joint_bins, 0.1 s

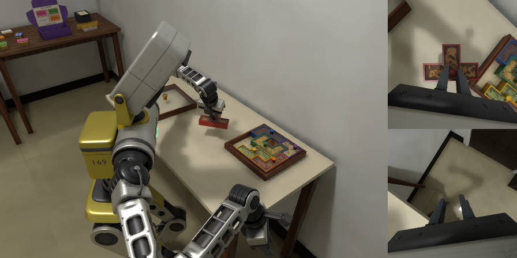R joints 61 75 -53 124 -111 89 56, 430 -330 148, 40 -8 -91, -20 -98 0, 33. L joints 84 77 -83 136 -110 102 116, 341 340 123, 19 33 -92, 86 -50 0, 18. Torso joints 340. Base. Camera 208 -778 917, 3 79 -61, 100 -4 -1

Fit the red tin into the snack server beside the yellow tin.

128 128 128 128 128 128 128 76 127 130 129 127 125 119 106 0 128 128 128 128
